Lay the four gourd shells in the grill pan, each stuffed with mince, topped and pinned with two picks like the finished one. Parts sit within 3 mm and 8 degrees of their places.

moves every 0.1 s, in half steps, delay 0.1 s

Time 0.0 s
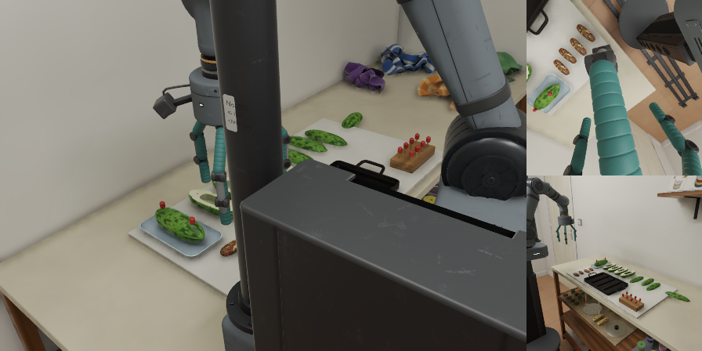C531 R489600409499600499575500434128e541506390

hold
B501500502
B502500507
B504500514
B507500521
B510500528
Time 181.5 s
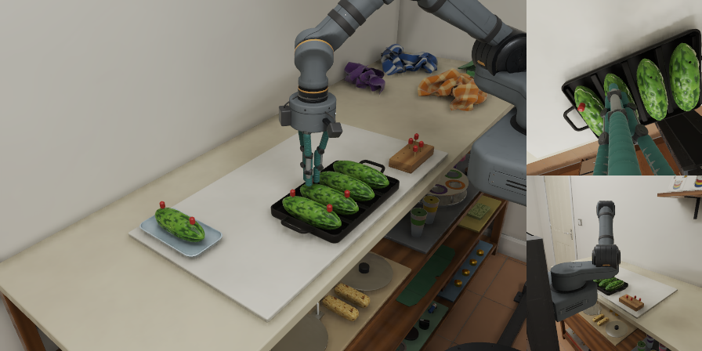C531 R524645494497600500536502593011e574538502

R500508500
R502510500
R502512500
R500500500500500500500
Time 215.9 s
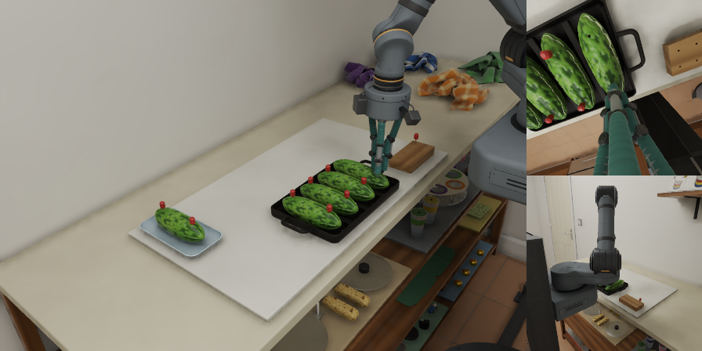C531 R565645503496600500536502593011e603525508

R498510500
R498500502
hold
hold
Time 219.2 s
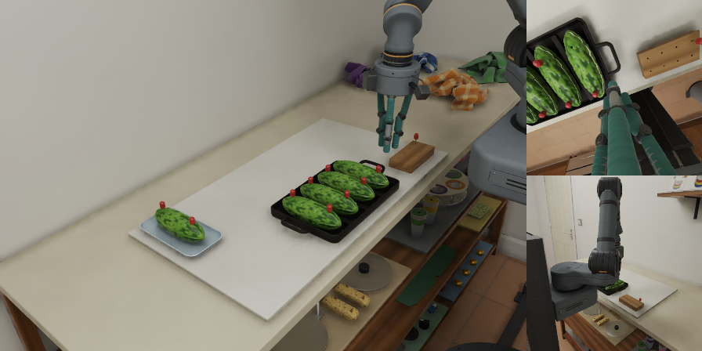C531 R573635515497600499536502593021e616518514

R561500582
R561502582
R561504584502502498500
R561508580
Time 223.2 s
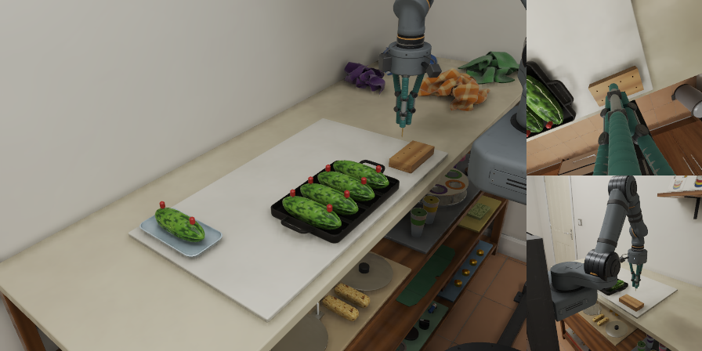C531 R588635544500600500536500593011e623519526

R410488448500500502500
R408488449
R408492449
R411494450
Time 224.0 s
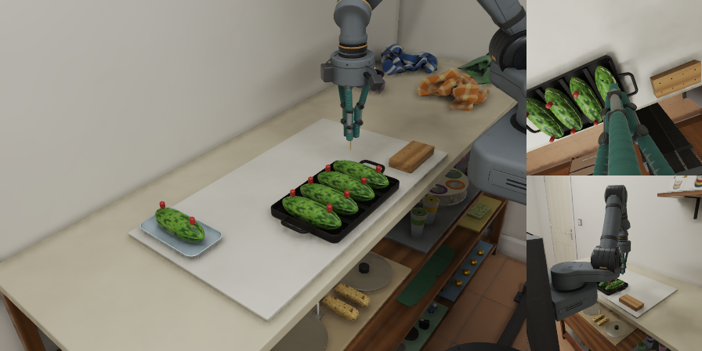C531 R551632522501600500536500593011e596524517

R493512495
hold
hold
hold
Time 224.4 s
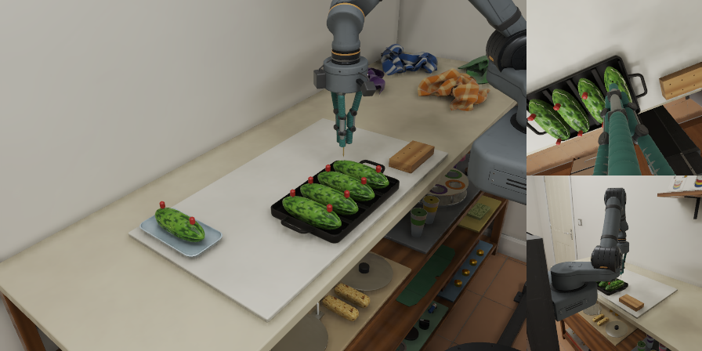C531 R546635520500600500536500593011e593526516

hold
R498504500504500499500e499506496
R498508500506500497500e491510494
R498510500e489508496
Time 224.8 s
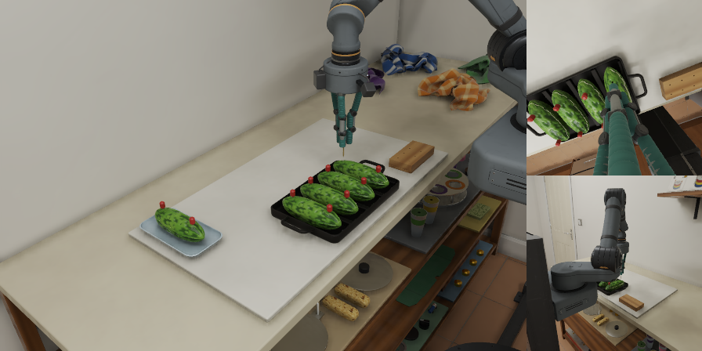C531 R546635520501600501536498593011e593526516

R498510500502500500500e498506498
R500510500
R502510500
R500512500
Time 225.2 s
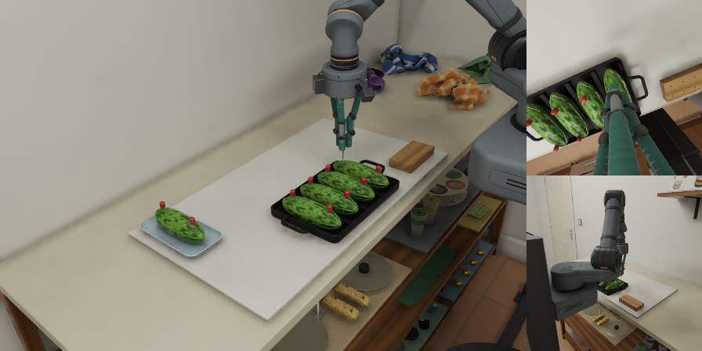C531 R546637520501600503536497593011e592528515

R498512500
R500510500
R500510500
R502510500
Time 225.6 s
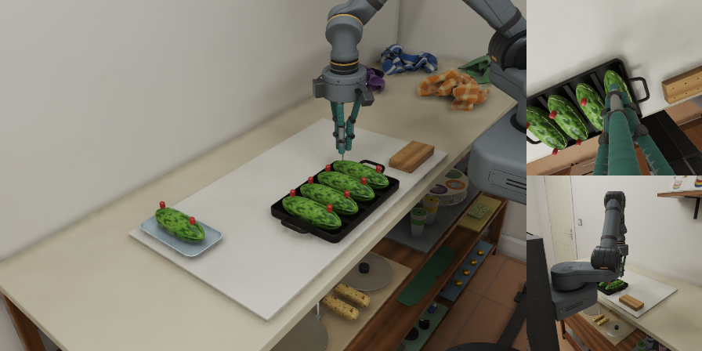C531 R546639520501600503536497593011e591529515

R500510500
R500510498
R500510498
R500512500
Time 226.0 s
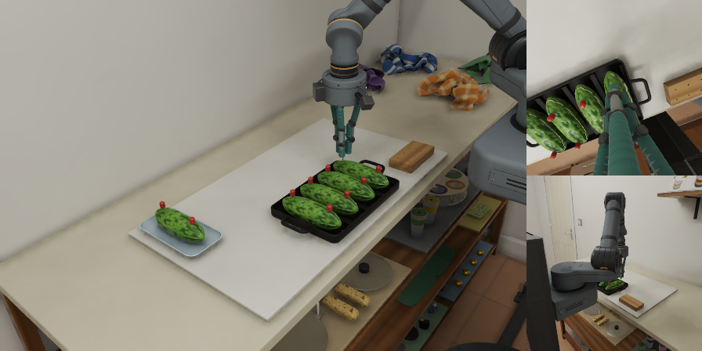C531 R546642520501600503536497593011e590530516

R500512500
R500508500
R500506500
R500506500
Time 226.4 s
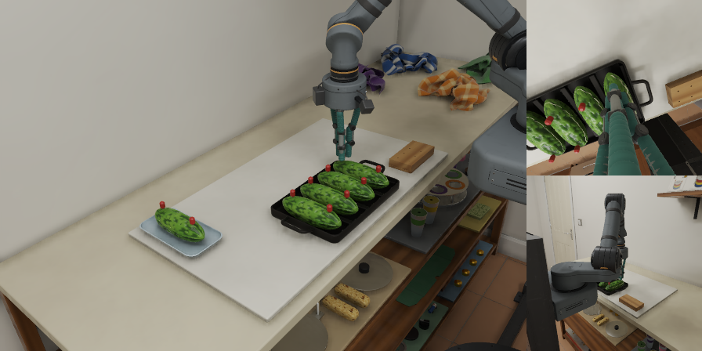C531 R546644520501600503536497593011e589531516

R500506500
R500504500
R500506500
R500508500
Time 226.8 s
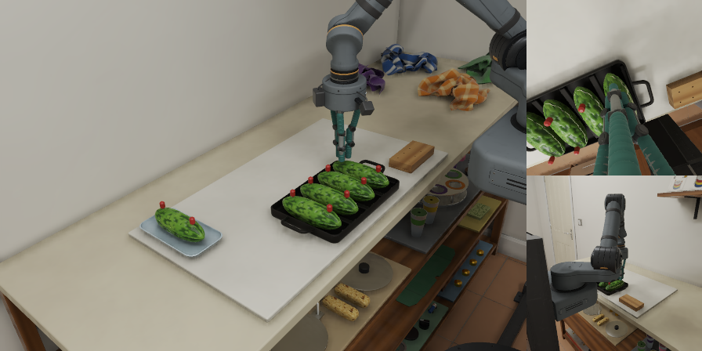C531 R546645520501600503536497593010e589532516

R502510500
R502510500
R500500500
hold
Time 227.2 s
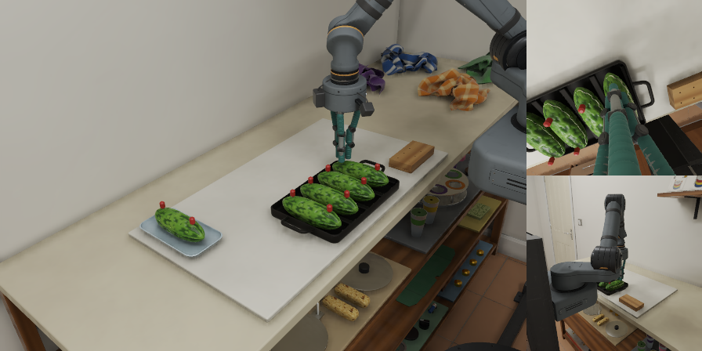C531 R546645520501600503536497593010e588532516

hold
hold
hold
hold
R500498502
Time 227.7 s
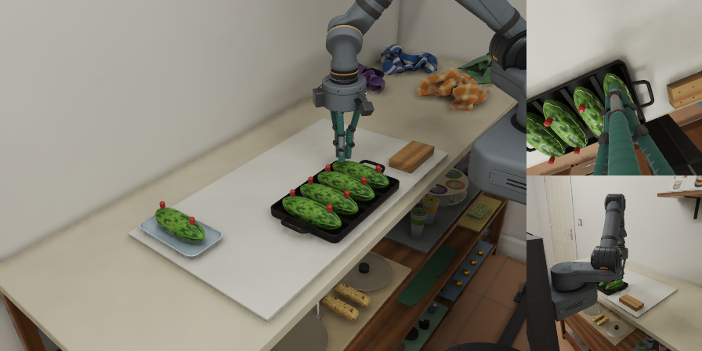C531 R546645519501600503536497593010e588532516

R500494502
hold
hold
hold
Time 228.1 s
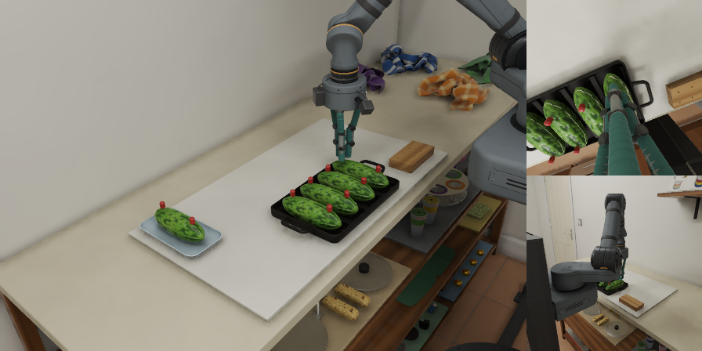C531 R546644520501600503536497593010e589531516

R500498500
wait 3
R502500498
R504502497500498500500
R502504500
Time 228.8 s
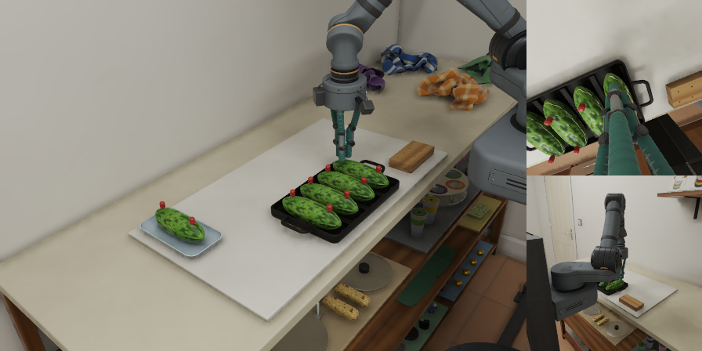C531 R546644520501600503536497593010e589531516

R500504500
R500504500
hold
hold
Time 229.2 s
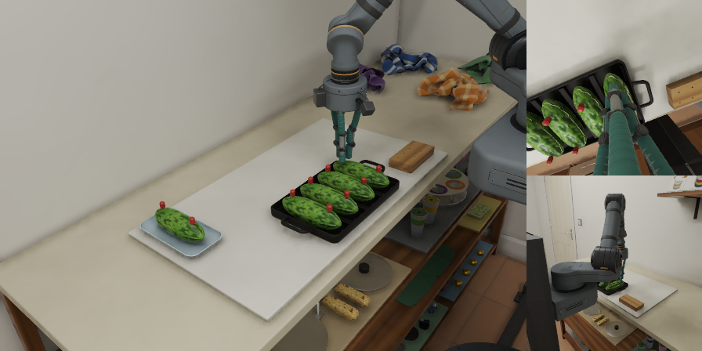C531 R546645520501600503536497593010e589531516

R500502500500500500510
hold
hold
hold
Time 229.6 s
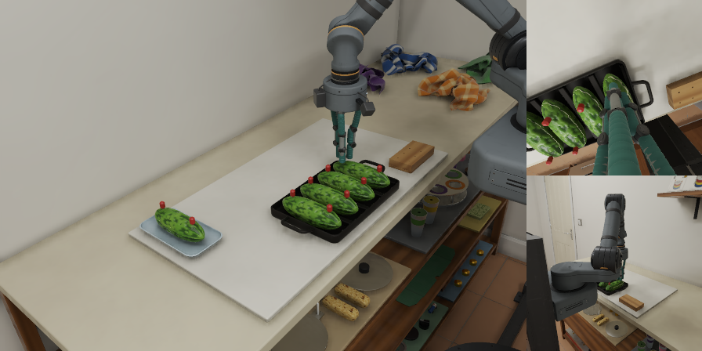C531 R546645519501600503536497593017e589532516

hold
hold
R500492500
R500478500
R500468500
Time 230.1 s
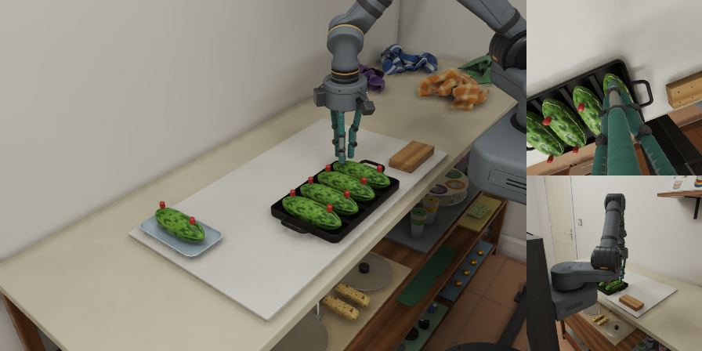C531 R546644519501600503536497593021e589531515

R500466500
R500472500
hold
hold
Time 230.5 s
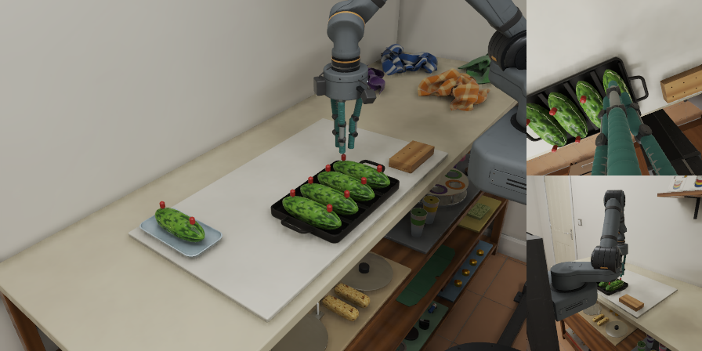C531 R546638519501600503535497593021e592528515

hold
hold
R514488509500500500540
R531474522498500500540
R548460535498500500540
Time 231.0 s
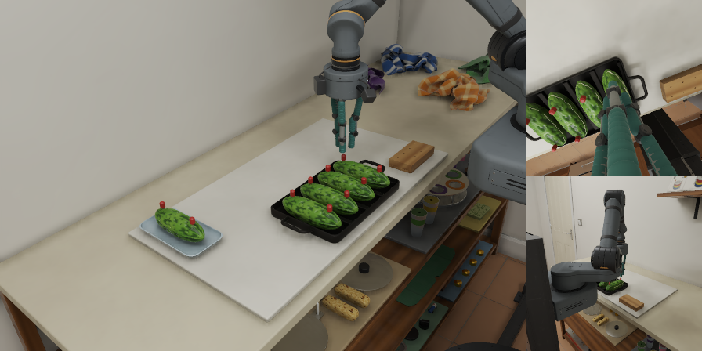C531 R546638520501600503535497593021e593527516

R561450543498500500540
R568442548498500500536
R573440551
R568448548
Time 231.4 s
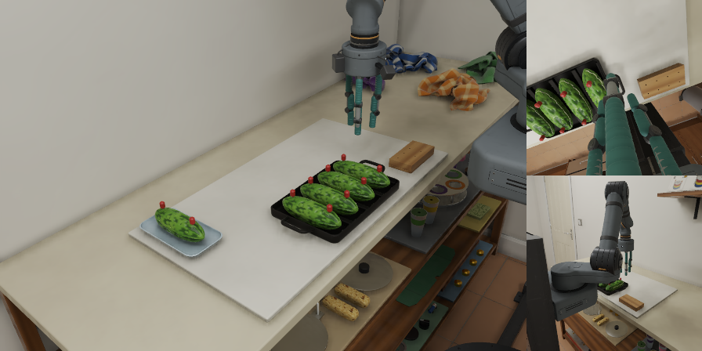C531 R559627529500600501535499594051e608520519

R559460541498500498500
R543480530
R526496519
hold
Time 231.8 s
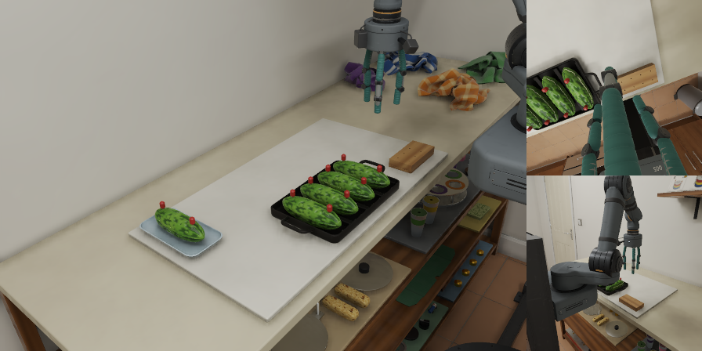C531 R572618538499600500535500594070e621516521

hold
R500500500
hold
hold
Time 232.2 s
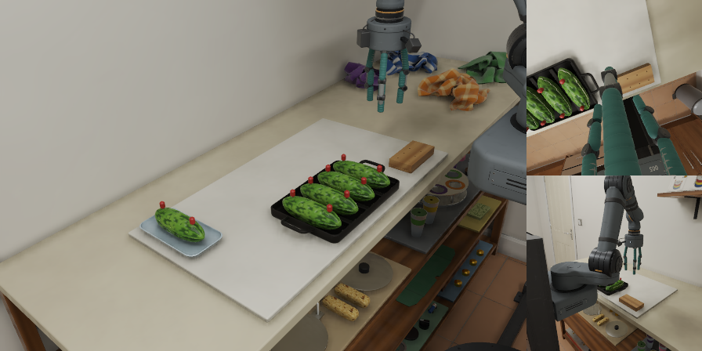C531 R573618539500600500535500594070e622516522

hold
hold
hold
hold
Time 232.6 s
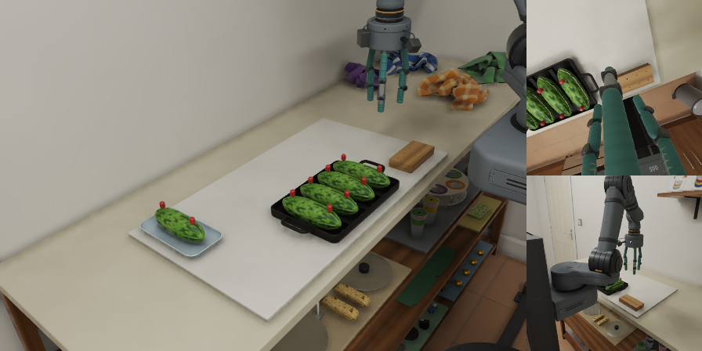C531 R573618539500600500535500594070e622516522

hold
hold
hold
hold
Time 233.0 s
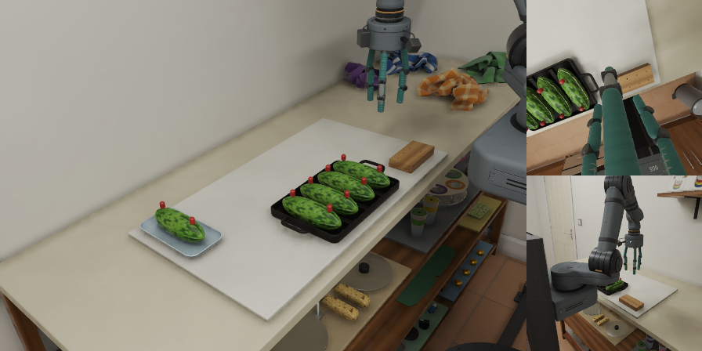C531 R573618539500600500535500594070e622516522

done
